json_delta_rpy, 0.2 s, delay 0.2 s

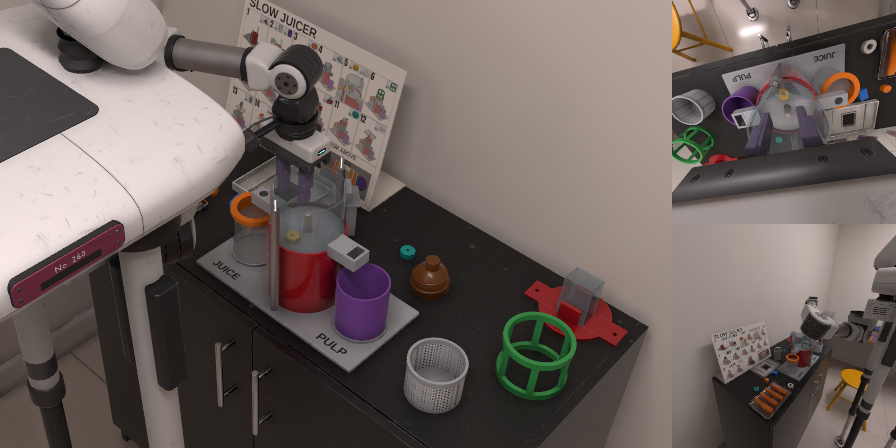R 530 -1 256, 1 0 -100, 0 100 0, 34. Base. Camera -380 -844 1267, 58 48 -66, 67 -74 5

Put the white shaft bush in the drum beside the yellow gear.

{"arm": {"position": {"x": -4.7, "y": 39.1, "z": -0.8}, "rotation": {"roll": 0.0, "pitch": 0.0, "yaw": 5.9}, "grip": 0.42}}
